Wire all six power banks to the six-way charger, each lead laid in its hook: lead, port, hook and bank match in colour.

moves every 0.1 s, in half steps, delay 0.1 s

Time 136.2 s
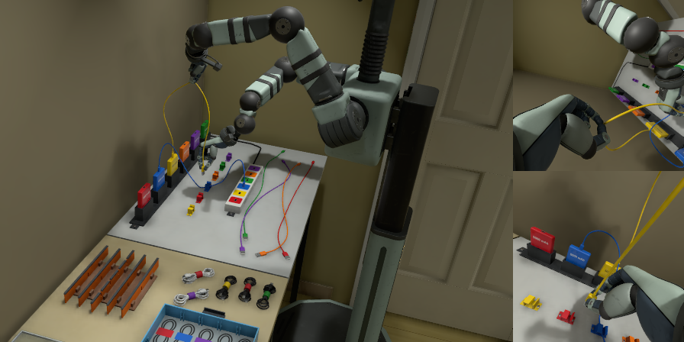C527 R478701649481592466411498546000t513531604i514547606m506536556r492534550e542629706 L465631654470595508474500403000t515467591i516456592m506462553r492464547e528568596

R578478493499492502500m500501499r500501499e513486525 L512552512497500488500
R571482492500494500500e508490517 L511550509497500488500
R566488494500494500500e509496515 L512550508497500488500
R557498495500492500500 L509552509497500488500
R548510500498492499500r500501499 L509552509497500488500
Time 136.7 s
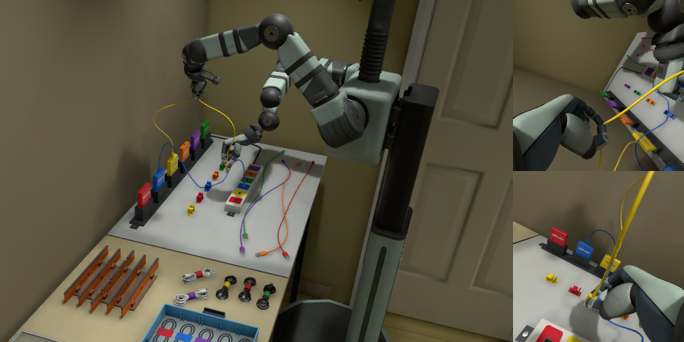C527 R497697648482592464408497540000t513531604i514547606m506537555r492535549e545627712 L468646656482598505474500403000t515467591i516456592m506462553r492464547e522573599

R539522502498494499500 L511550509497500488500
R530532502499494502500 L511550509497500488500
R520540505499494502500 L511550509496500489500
R515546507500494500500 L509550509496500489500
R510548507500496500500 L509548509497500488500
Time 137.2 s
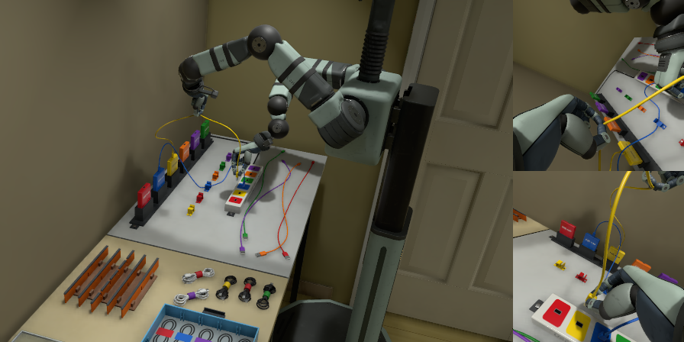C527 R505705649484591463406497534000t513531604i514547606m506537555r492536548e548631717 L470661659493600502474500403000t515467591i516456592m506462553r492464547e515582602

R508544506499496502500 L509544509498500490500
R506528505e511518514 L507528503499500493500
R505510502e507512508 L506510501
R504502500 L504502500
hold
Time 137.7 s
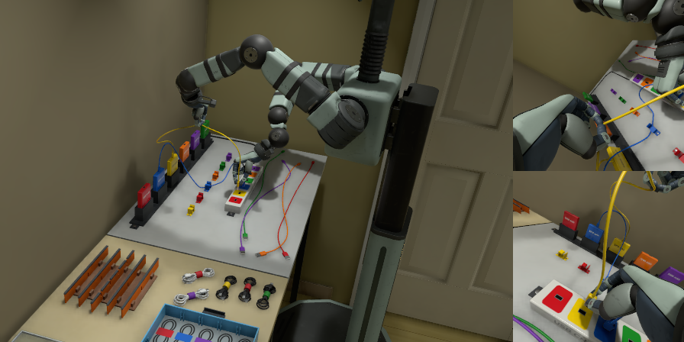C527 R507714650484591462405497532000t513531604i514547606m506537555r492536548e551637720 L471669660500600500474500403000t515467591i516456592m506462553r492464547e511589604

hold
R501500498
hold
hold
R509504495500502504500
R516510494500504509500
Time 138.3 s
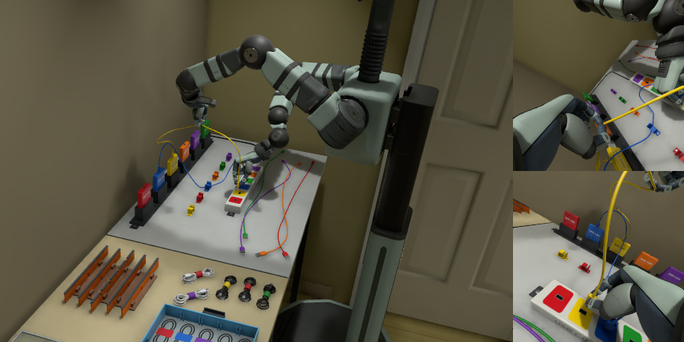C527 R507714650484591462405496532000t513531604i514547606m506537555r492536548e551637720 L471669661500600500474500403000t515467591i516456592m506462553r492464547e511589604

R513510495499504506500
R507510499
R503510499
R501508498
hold
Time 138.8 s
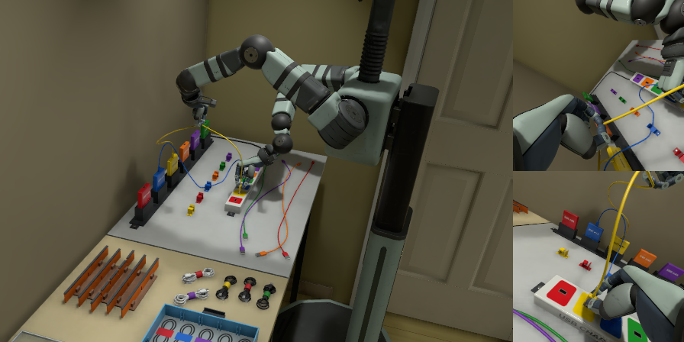C527 R509717649480590463406493534000t513531604i514547606m506537555r492536548e551639719 L471669661500600500474500403000t515467591i516456592m506462553r492464547e511589604

hold
R503500499
hold
hold
R502500501
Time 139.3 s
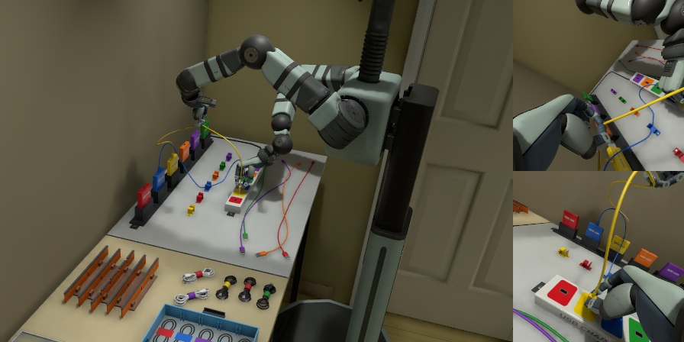C527 R509717649480590462406493534000t513531604i514547606m506537555r492536548e551640719 L471669661500600500474500403000t515467591i516456592m506462553r492464547e511589604

Rt502509498i502491496
R503502499t502517494i503482492r500500501
Rt504526488i505475486
R503504499501498503500m500500499r500500499
R503508499501496503500i504474485
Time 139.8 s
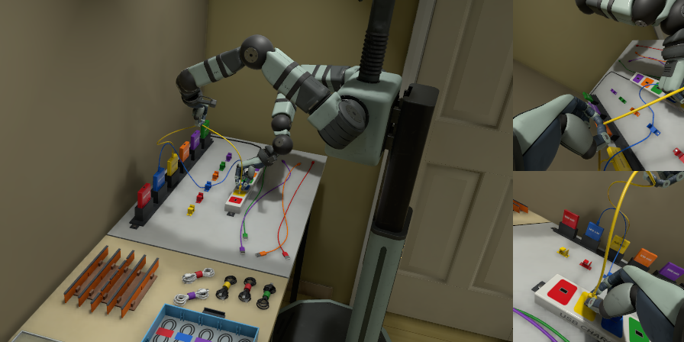C527 R509718649480590462406493534000t513532604i514546605m506537555r492536549e551640719 L471669661500600500474500403000t515467591i516456592m506462553r492464547e511589604

R503510499500494500500
R503514499501494498500m500500499
R503516499500494500500
R503518499500494500500
R503518499501494498500
